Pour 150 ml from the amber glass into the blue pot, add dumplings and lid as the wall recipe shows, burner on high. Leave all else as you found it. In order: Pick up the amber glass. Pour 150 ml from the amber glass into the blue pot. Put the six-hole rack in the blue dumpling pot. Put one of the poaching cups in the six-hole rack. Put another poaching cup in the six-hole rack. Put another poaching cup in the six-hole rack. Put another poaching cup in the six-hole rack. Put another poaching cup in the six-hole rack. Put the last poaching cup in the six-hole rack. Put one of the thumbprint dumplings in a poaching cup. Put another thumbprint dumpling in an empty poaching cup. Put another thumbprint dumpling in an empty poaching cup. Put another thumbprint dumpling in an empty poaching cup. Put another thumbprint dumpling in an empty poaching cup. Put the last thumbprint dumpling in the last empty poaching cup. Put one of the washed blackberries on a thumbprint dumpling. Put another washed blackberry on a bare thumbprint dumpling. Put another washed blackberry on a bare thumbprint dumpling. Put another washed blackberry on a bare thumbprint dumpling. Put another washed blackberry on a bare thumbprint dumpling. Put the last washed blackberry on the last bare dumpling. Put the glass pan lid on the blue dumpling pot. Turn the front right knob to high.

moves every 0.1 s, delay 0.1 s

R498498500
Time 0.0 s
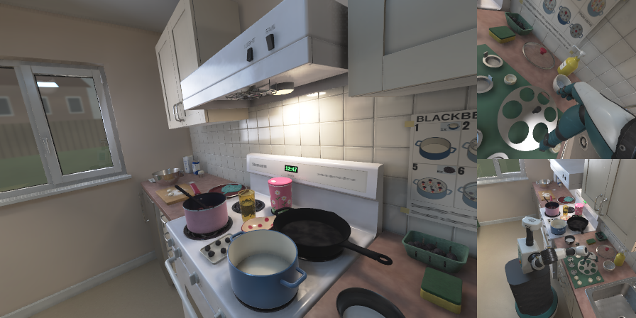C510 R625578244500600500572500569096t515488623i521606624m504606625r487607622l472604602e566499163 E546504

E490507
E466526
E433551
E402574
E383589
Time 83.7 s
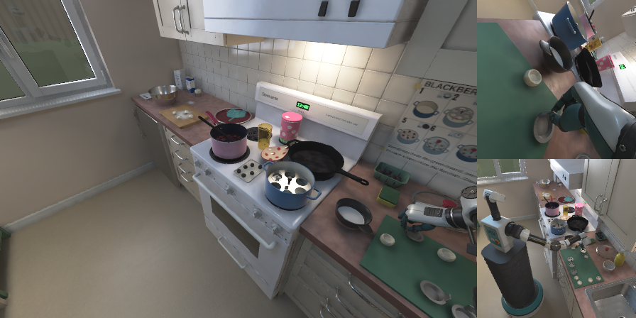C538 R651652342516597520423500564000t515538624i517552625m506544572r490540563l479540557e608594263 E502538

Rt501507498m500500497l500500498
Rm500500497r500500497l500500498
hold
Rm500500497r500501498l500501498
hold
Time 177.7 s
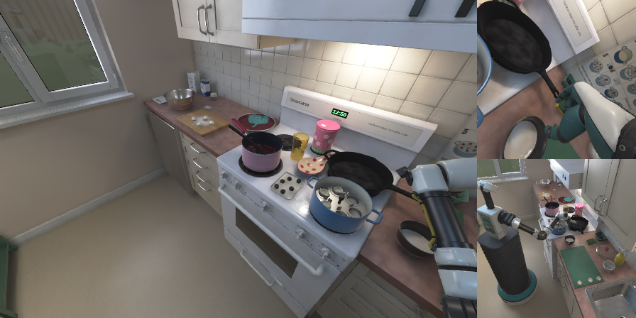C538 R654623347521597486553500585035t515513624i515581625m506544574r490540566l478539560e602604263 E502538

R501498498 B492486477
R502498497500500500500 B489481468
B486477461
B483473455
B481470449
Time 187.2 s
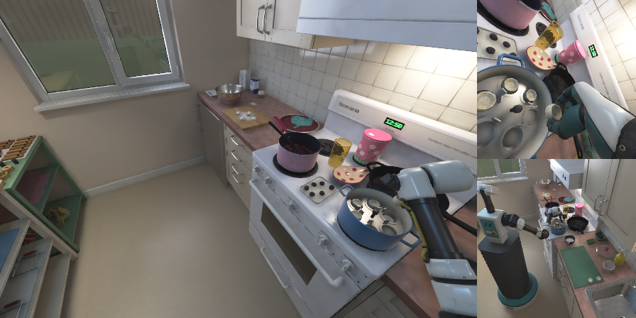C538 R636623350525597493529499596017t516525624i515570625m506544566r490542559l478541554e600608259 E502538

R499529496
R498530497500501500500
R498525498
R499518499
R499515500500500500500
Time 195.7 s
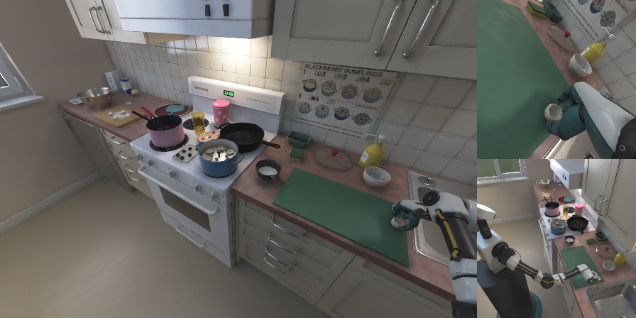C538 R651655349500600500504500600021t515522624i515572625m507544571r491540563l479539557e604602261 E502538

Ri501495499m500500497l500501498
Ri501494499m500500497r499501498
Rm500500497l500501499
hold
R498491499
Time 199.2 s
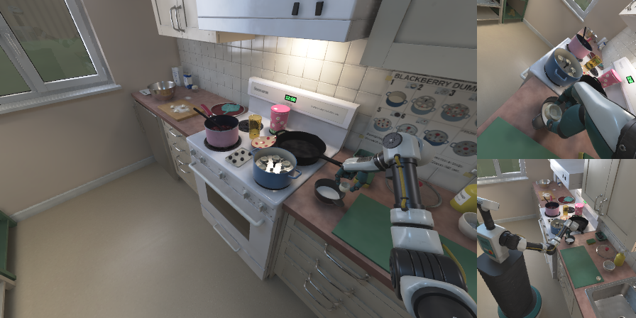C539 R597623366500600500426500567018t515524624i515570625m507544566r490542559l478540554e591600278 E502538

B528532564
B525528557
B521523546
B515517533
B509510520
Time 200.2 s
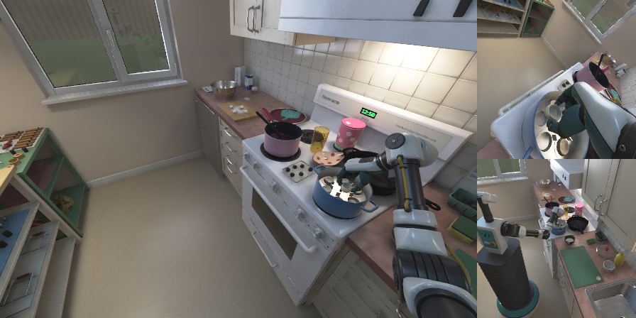C538 R598623366500600501426500567018t515525624i515570625m507544566r490542559l478540554e588600283 E502538

hold
hold
hold
hold
R501509500
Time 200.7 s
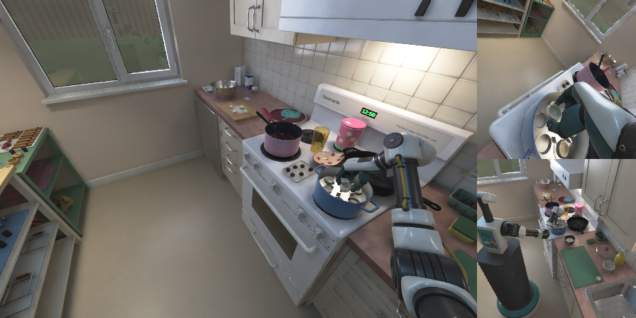C538 R598623366500600500426500567018t515525624i515570625m507544566r490542559l478540554e589600283 E502538

R501520503
R501528504
R501529502
R500525500t499505499
R499519499
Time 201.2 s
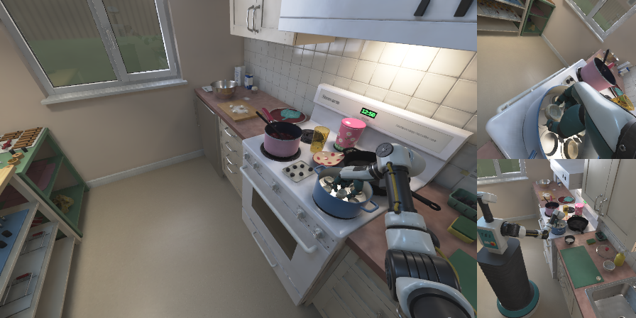C538 R599635367500600500426500567018t515525624i515570625m507544566r490542559l478540554e586602283 E502538

R499514498
R499512499t500504499i500496499
R499507499t500501500i500499500
Rt500499500i500501500
Rt500497500i500503500
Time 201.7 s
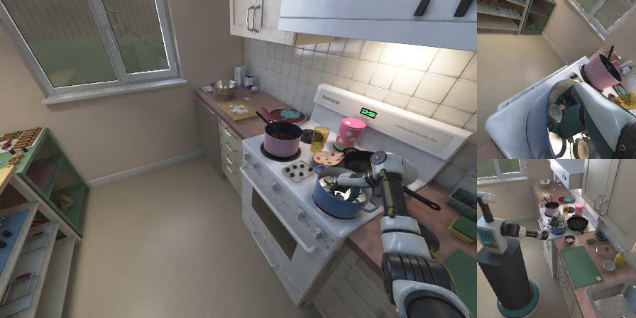C538 R599642368500600500426500567018t514524624i515570625m507544566r490542559l478540554e585604282 E502538

Rt500495500i500505500
Rt501492500i500507500m500500504r500499503l500500502
Rt501494500i500504500m500500506r500498503l500500503
Ri500502500m500500506r500498504l500500503
Rt500499500m500500504r500499503
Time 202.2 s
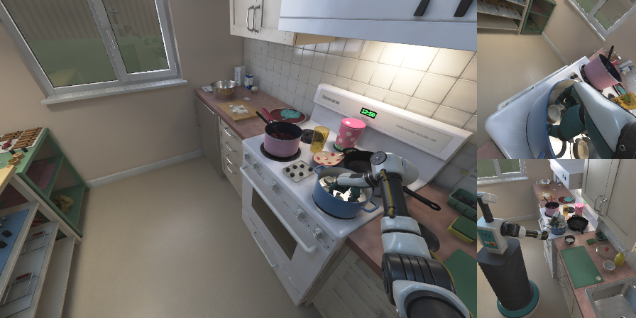C538 R599642368500600500426500567029t515517624i515577625m507544570r490541561l478540555e585604282 E502538

Rl500500502
Rr500500502
hold
Rm500500501
Rr500501501l501499501
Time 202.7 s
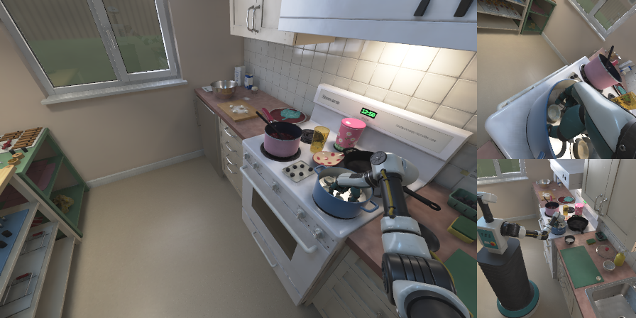C538 R599642368500600500426500567030t515515624i515577625m507544574r490540565l478540558e585604282 E502538

R498491499
R498479499
R501464498500502500500
R506453497500503499500
R518457495501508497500t500497500i500504500
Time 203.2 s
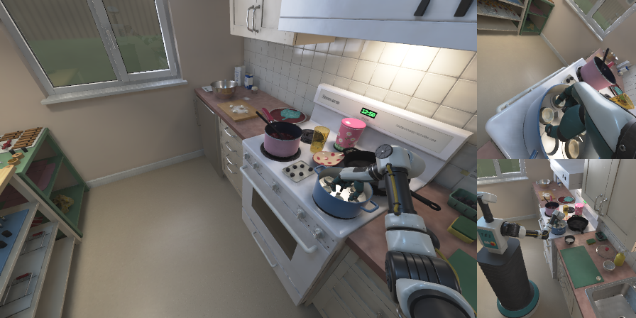C538 R599632367500600500427500569030t515515624i515577625m507544574r490540566l479539559e587602282 E502538

R534473491502517495500
R547488487502523494500
R552496486503525493500
R552498487503526492500
R552498488503526492500
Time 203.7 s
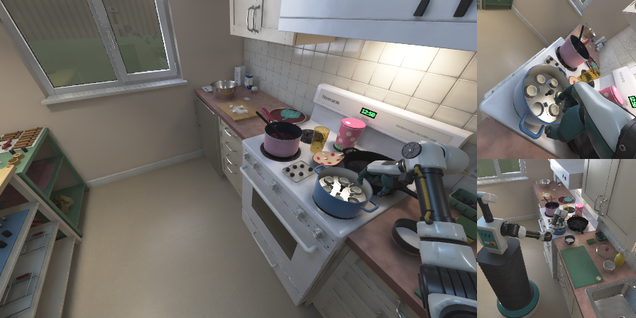C538 R621623363510599502455503589035t515513624i515581625m507544574r490540566l479539559e597600275 E502538

R551498488503525492500
R551498488503525492500
R545499489503523493500
R537499490503518494500
R524499493502512496500
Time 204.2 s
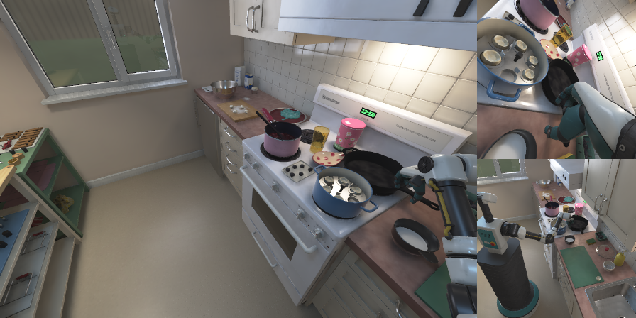C538 R647623357523597500497501600035t515513624i515581625m507544574r490540566l479539559e603599266 E502538

hold
R501498499
hold
hold
hold
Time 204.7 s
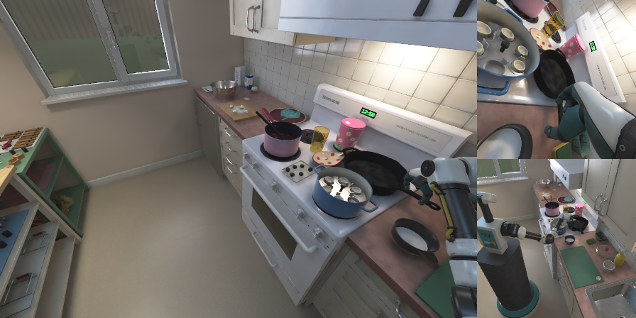C538 R652623356525597499504500600035t515513624i515581625m507544574r490540566l479539559e604599265 E502538

B498497495
B495492487
B492487478
B489482470
R501498496500500500500 B486477462
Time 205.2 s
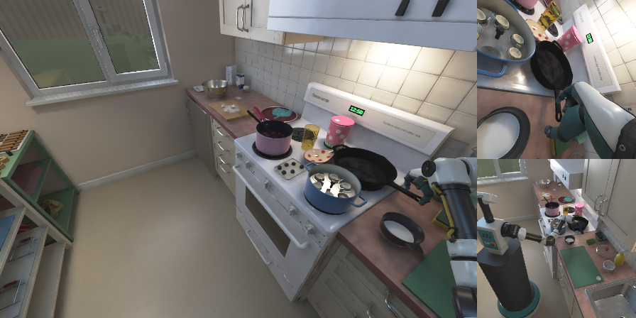C539 R653623356526597499504500600035t515513624i515581625m507544574r490540566l479539559e604599266 E502538

B484473456
B481471450
B480469447
R496497499 B479467443
B478467443
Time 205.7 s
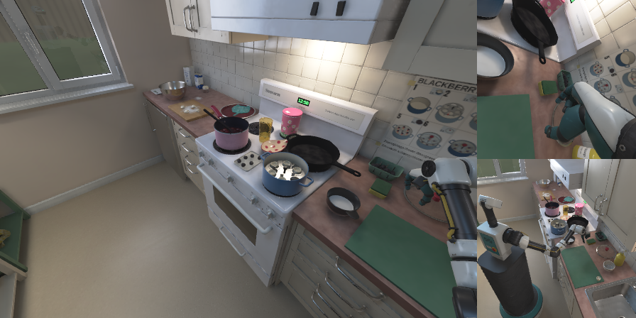C538 R652623356526597499504500600035t515513624i515581625m507544574r490540566l479539559e602599268 E502538

B478467443
B480468446
B481470450
B483473455
B486478462
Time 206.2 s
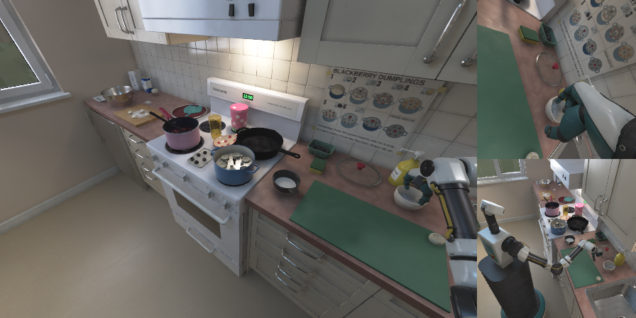C538 R651623356525597499504500600035t515513624i515581625m507544574r490540566l479539559e601599268 E502538

B489482469
B492486476
B495492486
hold
hold
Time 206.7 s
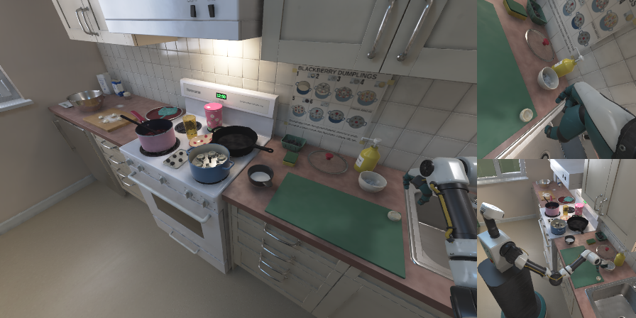C538 R651623356525597499504500600035t515513624i515581625m507544574r490540566l479539559e603599266 E502538

R498501501 B500500500
R500513501
R502527501
R501542501500499500500
R500550502
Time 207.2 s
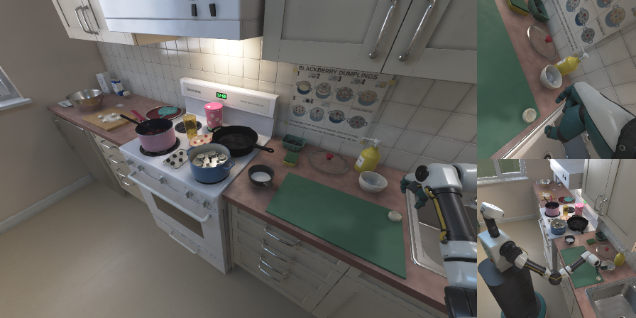C538 R652631357526597499504500600035t515513624i515581625m507544574r490540566l479539559e603601266 E502538

R499548501
R498540500
R498531499
R499522499
R499510499
